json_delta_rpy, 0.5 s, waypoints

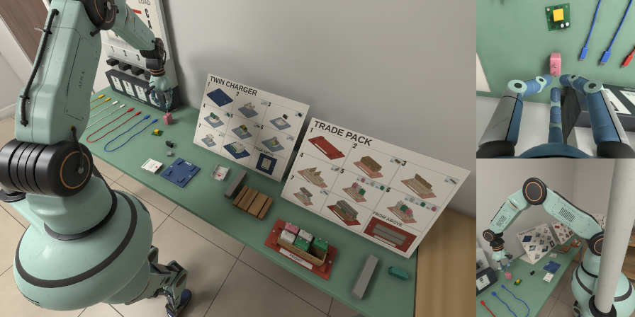R 525 238 937, 0 0 -100, 35 94 0, 16, tips 0 -16 147, 14 8 147, -14 8 147. Base. Camera -69 -494 1537, 59 34 -73, 52 -86 2

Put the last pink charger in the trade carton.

{"arm": {"position": {"x": 0.5, "y": -0.2, "z": -31.3}, "rotation": {"roll": 0.1, "pitch": -0.1, "yaw": -0.7}, "index": {"index_x": 0.7, "index_y": -0.1, "index_z": 0.0}, "middle": {"middle_x": -0.1, "middle_y": 0.0, "middle_z": 0.0}}, "base": {"forward": -0.2, "left": 0.2, "turn_left": 0.0}}
